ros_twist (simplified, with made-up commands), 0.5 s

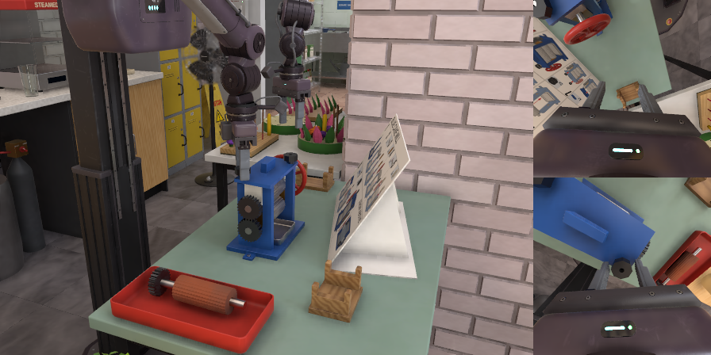R 386 -68 197, 0 0 -100, 64 -77 0, 46. L 358 244 242, 0 0 -100, -90 43 0, 60. Base. Camera 908 -932 552, -44 83 -35, 88 47 0

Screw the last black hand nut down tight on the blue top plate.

right_twist: {linear: {x: 0.001, y: 0.002, z: 0.002}, angular: {x: 0.01, y: 0.00, z: 2.06}}
right_gripper: {position: 0.046}
left_twist: {linear: {x: 0.000, y: 0.000, z: 0.000}, angular: {x: 0.00, y: 0.00, z: 0.00}}
left_gripper: {position: 0.060}
cmd_vel: {linear: {x: 0.000, y: 0.000}, angular: {z: 0.000}}
